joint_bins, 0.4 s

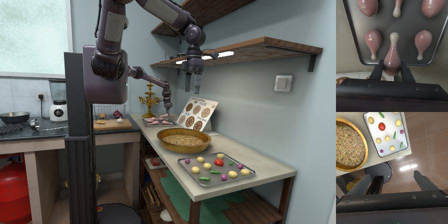R joints -13 139 28 113 -73 45 139, 421 -290 375, 0 0 -100, 0 -100 0, 110. L joints 98 72 -121 67 -60 11 89, 488 579 85, 15 1 -99, -2 100 1, 41. Torso joints 778. Base. Camera 203 -962 410, 18 97 -19, 98 -17 5

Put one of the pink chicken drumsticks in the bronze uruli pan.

128 129 128 127 128 128 128 255 133 131 141 179 116 108 130 90 127 128 128 128
